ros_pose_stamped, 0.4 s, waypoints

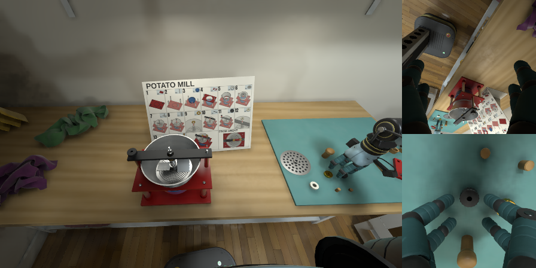R 325 -589 873, 0 0 -100, -12 99 0, 37, tips 19 -26 131, 19 27 131, -19 26 131, -19 -26 131. L 247 472 1162, 8 -22 -97, 93 36 0, 112, tips 19 66 131, 19 -66 131, -19 -66 131, -19 66 131. Base. Camera 128 -13 1411, 65 -11 -76, -16 -99 0
right_pose: {position: {x: 0.3253, y: -0.5891, z: 0.8728}, orientation: {x: -0.062, y: 0.998, z: 0.002, w: 0.002}}
right_gripper: {position: 0.0370}
right_thumb: {thumb_x: 0.0188, thumb_y: -0.0265, thumb_z: 0.1311}
right_index: {index_x: 0.0186, index_y: 0.0267, index_z: 0.1313}
right_middle: {middle_x: -0.0186, middle_y: 0.0264, middle_z: 0.1309}
right_ring: {ring_x: -0.0186, ring_y: -0.0262, ring_z: 0.1311}
left_pose: {position: {x: 0.2474, y: 0.4717, z: 1.1620}, orientation: {x: 0.560, y: 0.820, z: -0.068, w: 0.098}}
left_gripper: {position: 0.1117}
left_thumb: {thumb_x: 0.0186, thumb_y: 0.0661, thumb_z: 0.1311}
left_index: {index_x: 0.0186, index_y: -0.0661, index_z: 0.1310}
left_middle: {middle_x: -0.0186, middle_y: -0.0661, middle_z: 0.1310}
left_ring: {ring_x: -0.0186, ring_y: 0.0661, ring_z: 0.1310}
base: {forward: 0.0000, left: 0.0000, turn_left: 0.000}

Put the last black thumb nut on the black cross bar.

right_pose: {position: {x: 0.3250, y: -0.5886, z: 0.8676}, orientation: {x: -0.063, y: 0.998, z: 0.002, w: 0.001}}
right_gripper: {position: 0.0367}
right_thumb: {thumb_x: 0.0188, thumb_y: -0.0264, thumb_z: 0.1311}
right_index: {index_x: 0.0186, index_y: 0.0272, index_z: 0.1312}
right_middle: {middle_x: -0.0186, middle_y: 0.0260, middle_z: 0.1311}
right_ring: {ring_x: -0.0186, ring_y: -0.0259, ring_z: 0.1314}
left_pose: {position: {x: 0.2473, y: 0.4719, z: 1.1619}, orientation: {x: 0.560, y: 0.820, z: -0.069, w: 0.098}}
base: {forward: 0.0000, left: 0.0001, turn_left: 0.000}
